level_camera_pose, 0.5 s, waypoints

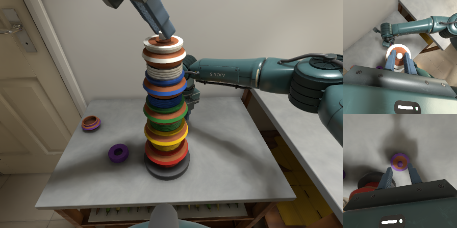R 36 431 452, -2 100 3, 85 0 53, 42. L -16 81 315, 46 81 36, 61 0 -79, 22. Base. Camera 492, 0 67 74, 100 0 0
R509608363498600503585500553042 L496520329546581536561500421022 B500500500

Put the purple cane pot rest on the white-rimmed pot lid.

L496517329546581536561500421034
